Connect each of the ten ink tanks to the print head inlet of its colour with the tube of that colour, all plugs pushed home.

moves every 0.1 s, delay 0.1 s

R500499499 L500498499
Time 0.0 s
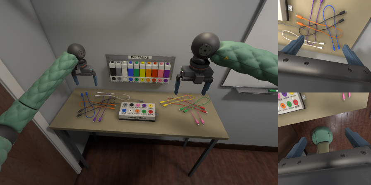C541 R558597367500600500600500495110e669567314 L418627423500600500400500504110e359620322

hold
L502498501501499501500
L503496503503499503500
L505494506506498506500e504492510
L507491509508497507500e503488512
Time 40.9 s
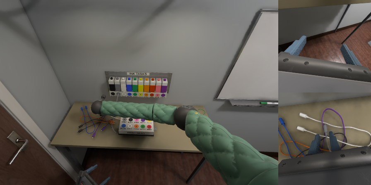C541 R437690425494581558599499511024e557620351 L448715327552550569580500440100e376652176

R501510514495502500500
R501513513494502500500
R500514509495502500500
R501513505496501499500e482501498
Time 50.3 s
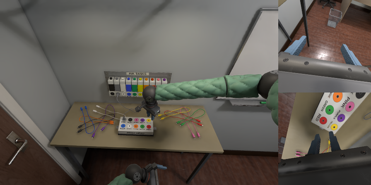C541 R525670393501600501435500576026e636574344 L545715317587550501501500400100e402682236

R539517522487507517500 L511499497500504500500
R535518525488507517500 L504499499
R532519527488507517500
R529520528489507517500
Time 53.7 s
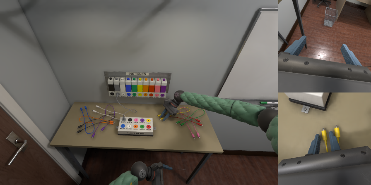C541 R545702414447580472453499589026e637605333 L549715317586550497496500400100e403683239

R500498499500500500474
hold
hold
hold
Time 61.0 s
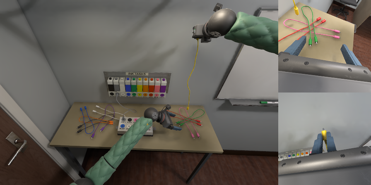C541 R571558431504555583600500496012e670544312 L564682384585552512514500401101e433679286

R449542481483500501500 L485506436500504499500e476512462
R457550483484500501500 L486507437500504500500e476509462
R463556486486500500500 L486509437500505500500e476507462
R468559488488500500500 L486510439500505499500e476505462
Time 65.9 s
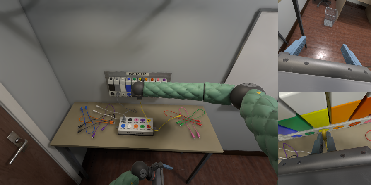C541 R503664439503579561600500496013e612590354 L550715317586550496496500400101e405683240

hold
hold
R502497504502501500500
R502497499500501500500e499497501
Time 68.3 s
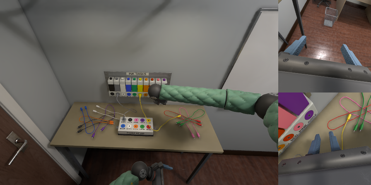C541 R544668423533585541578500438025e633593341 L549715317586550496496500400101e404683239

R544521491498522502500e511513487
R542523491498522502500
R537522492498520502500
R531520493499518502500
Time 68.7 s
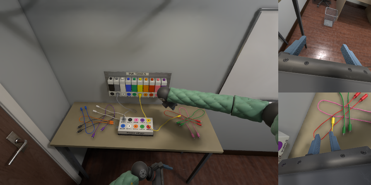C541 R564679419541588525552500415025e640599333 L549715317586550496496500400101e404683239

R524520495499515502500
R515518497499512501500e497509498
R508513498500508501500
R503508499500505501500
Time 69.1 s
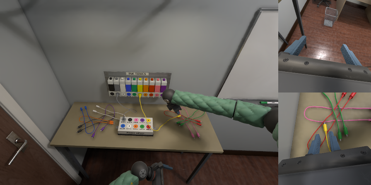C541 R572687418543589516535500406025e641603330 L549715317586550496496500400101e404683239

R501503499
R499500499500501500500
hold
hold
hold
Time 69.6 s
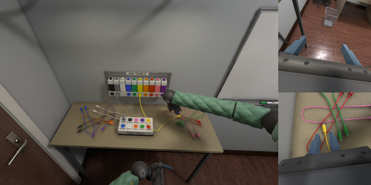C541 R573688418543589515533500406025e640604330 L549715317586550496496500400101e404683239

hold
hold
R498498499
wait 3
R504503501501500499492
R508509503501499498500
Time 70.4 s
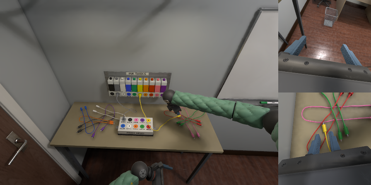C541 R573689419543589516533501406019e640604330 L549715317586550496496500400101e404683239

R510515503501499497500
R509516503501499496500
R507516503
R505514502501500498500e492505503
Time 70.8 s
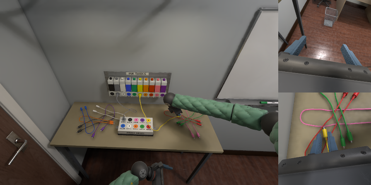C541 R577696420547587517534500406017e639607330 L549715317586550496496500400101e404683239

R503512500
R501509500
R500506499
R499502499
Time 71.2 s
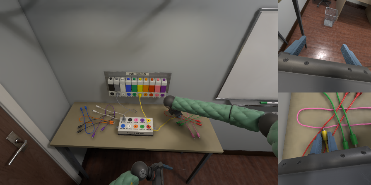C541 R578701421548586517534500406017e638609330 L549715317586550496496500400101e404683239

hold
hold
R499499499500499500482
hold
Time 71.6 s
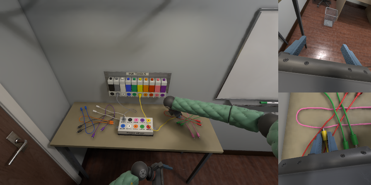C541 R578702421548586517534500406017e638609330 L549715317586550496496500400101e404683239

hold
hold
hold
hold
R497488499500501501500
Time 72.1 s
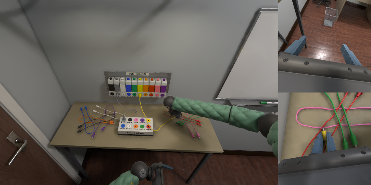C541 R578702421548586517535500406013e638609330 L549715317586550496496500400101e404683239

R495476499500502502500
R490465498498505507500e504490502
R484461495496508513500e506489501
R477457495495510518500e505492500
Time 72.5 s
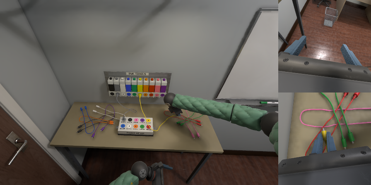C541 R576694420544588515531501405012e640606329 L549715317586550496496500400101e404683239

R472457496495511520500e503496500
R469456497496511521500
R466457497497512521500
R464460497497512521500
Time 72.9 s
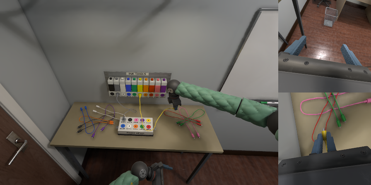C541 R565676419519598504516501401012e643603328 L549715317586550496496500400101e404683239

R461462498498512521500e496505500
R458463498500512521500e496506500
R456464498501512521500e495510499
R453468498501511522500e493515498
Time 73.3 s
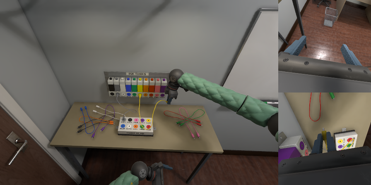C541 R547658418485599501496501400012e643606327 L549715317586550496496500400101e404683239

R451473497502511522500e491519496
R449485493504512522500e491526491
R451499488505512521500e492533485
R461517483506512521500e498540473
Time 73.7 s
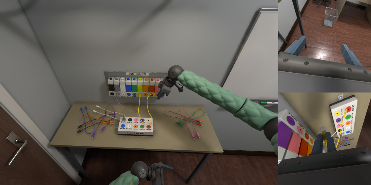C541 R527650417456589510479500402012e641616322 L549715317586550496496500400101e404683239

R475530480506512521500e504543462
R487538479507512521500e508544453
R494540480508511520500e507542449
R499538482509511518500e505537451
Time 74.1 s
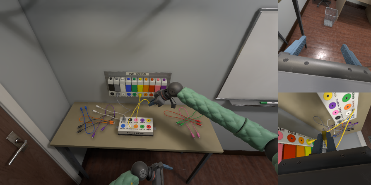C541 R518662409434571527462500408012e644633304 L549715317586550496496500400101e404683239

R500533484508510515500
R499527487507508512500
R499522490506507510500
R499516493505505507500
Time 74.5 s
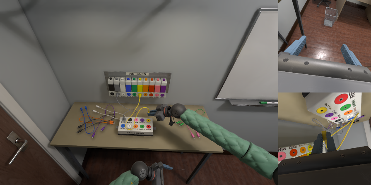C541 R518676404426552543450500413012e645645287 L549715317586550496496500400101e404683239

R500509496503503505500
R499504498
hold
hold
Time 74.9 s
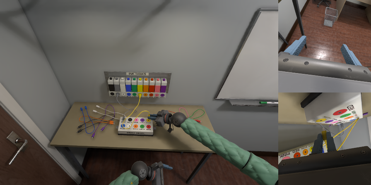C541 R518680403425545548446500416012e644647284 L549715317586550496496500400101e404683240

hold
R499504499500500498500
R499510500499500496500
R499510500
R499507499
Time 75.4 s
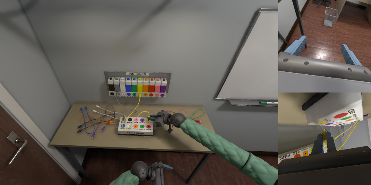C541 R518683403426548547447501415012e643648284 L549715317586550496496500400101e404683240

R499505499
R499505499
R500506499500500499500
R500508498499500498500
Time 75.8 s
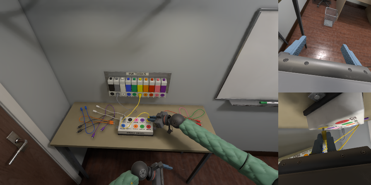C541 R518686403426548547447501416012e643648284 L549715317586550496496500400101e404683240

hold
hold
R500505499
hold
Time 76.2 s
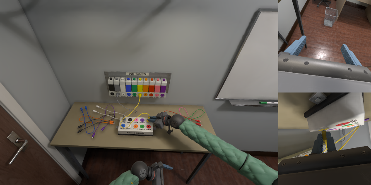C541 R518687403427549547446501416012e643649284 L549715318586550496496500400101e404683240

hold
R500508499
R500510498498500497500e498499505
R500511498
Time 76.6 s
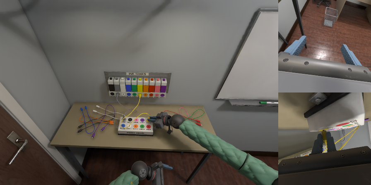C541 R518688403426549547447501415012e643649285 L549715318586550496496500400101e404683240

R501510498498500497500
R501511498
hold
hold
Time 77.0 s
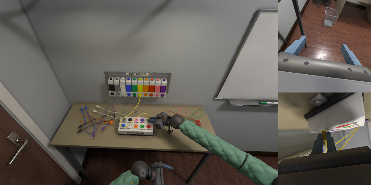C540 R518688404426549547447501415012e643648286 L549715318586550496496500400101e404683241

R500504498499500498500
R500499498500500500500
R500497498
R500497498500500500513
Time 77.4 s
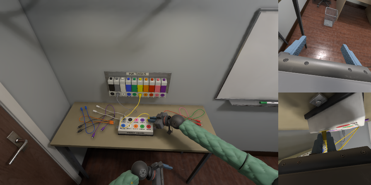C541 R518688403426549547447501415012e643648284 L549715318586550496496500400101e404683240

hold
hold
hold
R501498499
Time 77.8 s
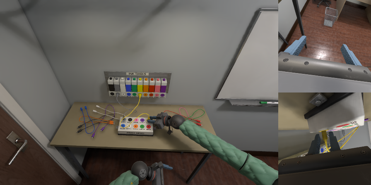C541 R518687403426549547447501415025e643648284 L549715317586550496496500400101e404683239

R504493497
R508487494
R510481492500498499500
R510477492499494498500e517479509
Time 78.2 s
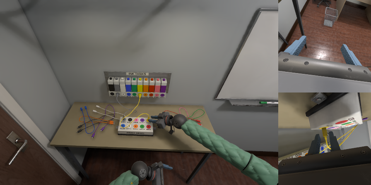C541 R522683401426549546447501415025e647646282 L549715317586550496496500400101e404683239

R509479492498487495500
R508483493497481493500
R508485493497476491500
R509485493497474490500
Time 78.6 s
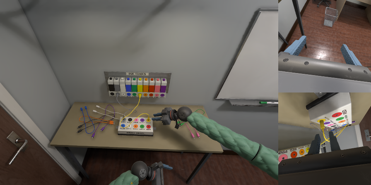C541 R526676398422557526470502405025e653634291 L549715317586550496496500400101e404683240

R511485493498472489500
R512487493498472489500
R513488494500473489500
R515488495501473489500
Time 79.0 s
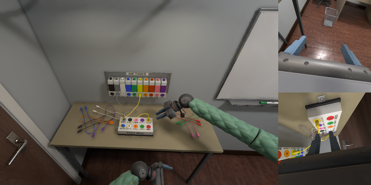C541 R530671396427568497505501400025e652627300 L549715317586550496496500400101e404683239

R516490496502474489500
R516490497503473489500
R517490498504473489500
R519491499505473490500
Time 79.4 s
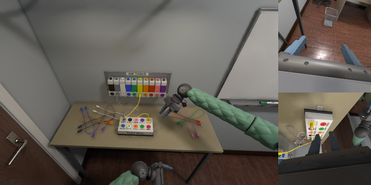C541 R539667394446580473547502412025e649618313 L549715317586550496496500400101e404683239

R520493500506473490500e492480523
R519493501507473491500e493480522
R519493502507474492500
R520495502508474493500
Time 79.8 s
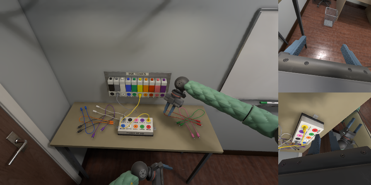C541 R548664395470588465578501437025e648609320 L549715317586550496496500400101e404683239

R520496503509474494500
R520497504509474494500
R520498504510473495500
R519498505510473497500
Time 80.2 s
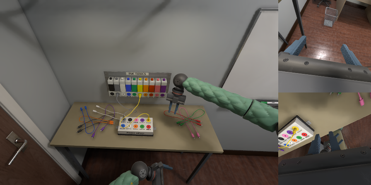C541 R557664397490595470596501472025e649604323 L549715317586550496496500400101e404683239

R518500505510474498500
R518500506511474498500e508488498
R518501506511474500500
R517502506511474501500
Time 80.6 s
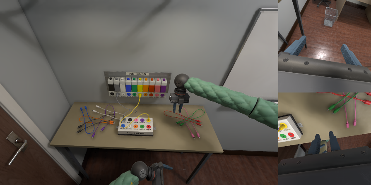C541 R564664400500598481600500505025e652601321 L549715317586550496496500400101e404683239

R517504506510474502500
R515504506510474503500
R515505506510473504500
R513505505510474505500
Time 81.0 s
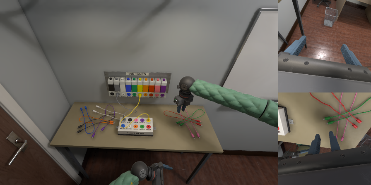C541 R571667403501600497590501543025e658598316 L549715317586550496496500400101e404683239

R513506505509474506500e513496486
R512507504508474506500
R511507504508474507500
R510509503507473508500
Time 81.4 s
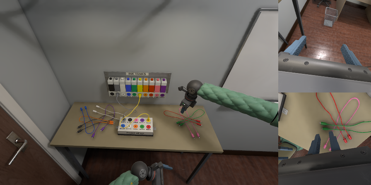C541 R577671405489599509563500577025e666596307 L549715317586550496496500400101e403683239

R509509503506474509500
R509511502505473510500
R508511501504473510500
R507512500503474510500
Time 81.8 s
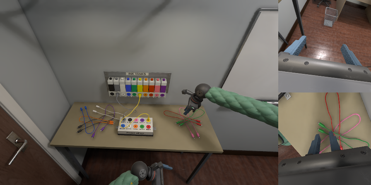C541 R581675407474596509534500594025e668597303 L549715317586550496496500400101e403683239

R506512500502474510500
R505512499502474511500e493510505
R504513498500473511500
R503514497499473510500
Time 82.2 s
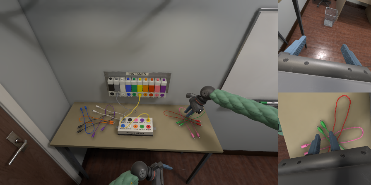C541 R584682407456590495490500600025e667601302 L549715317586550496496500400101e403683239

R501512496499476509500
R501511495498479508500
R500509495498482507500
R499507496498485505500
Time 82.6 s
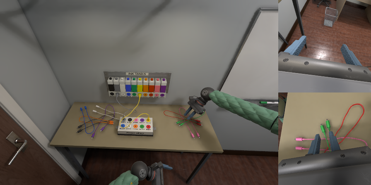C541 R585687406450584480462500593025e663605305 L549715317586550496496500400101e403683239

R498504497498490503500
R498502497499494502500
R498500498499497501500
R499499499500499500500
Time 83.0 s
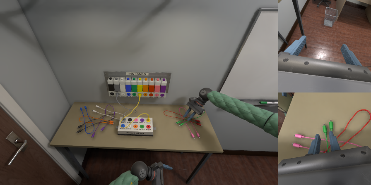C541 R585689404449581471450500587025e659608308 L549715317586550496496500400101e403683239

hold
hold
hold
R495503495500500499500
R491507492e496502503
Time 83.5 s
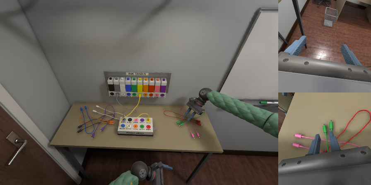C541 R585689405449581471450500587025e659608308 L549715317586550496496500400101e403683239

R488512490501500498500
R489513491
R490516492501501498500
R494514495501501498500
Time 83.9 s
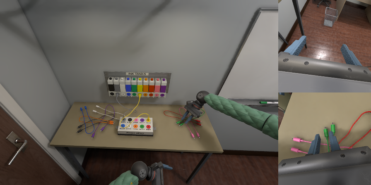C541 R580695401451582472450500587025e658610308 L549715317586550496496500400101e403683239

R496512496
R497509497
R498505498
R498502499
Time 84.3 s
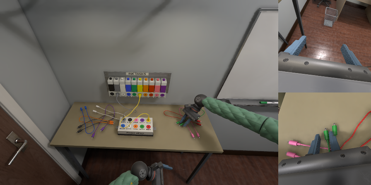C541 R579701400452583472451500587025e657612308 L549715317586550496496500400101e403683239

hold
R499499499
R499498499500500500474
hold
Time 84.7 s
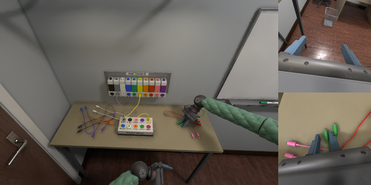C541 R579701400452583472451500587025e657612308 L549715317586550496496500400101e403683239

hold
hold
hold
hold
R500489499 L499485501
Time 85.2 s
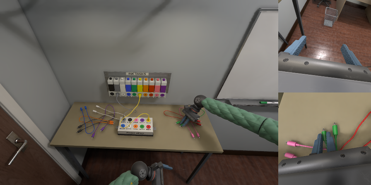C541 R579701400452583472451500587012e657612308 L549715317586550496496500400101e403683239

R500478500 L500471504
R501466502500502500500e506487502 L504460512
R502460503500504500500e509483500 L508456521
R505453506500508500500 L512455536
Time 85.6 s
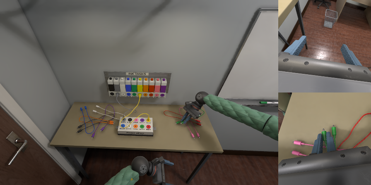C541 R580689401451583474453500588012e661607307 L551700322586550496496500400101e405683245

R507449509500511500500 L515460546
R509447511500514500500 L518467554e533500553
R509448513500516500500 L520473555500500501500e535498553
R509447514500518500500 L520476556e535494555
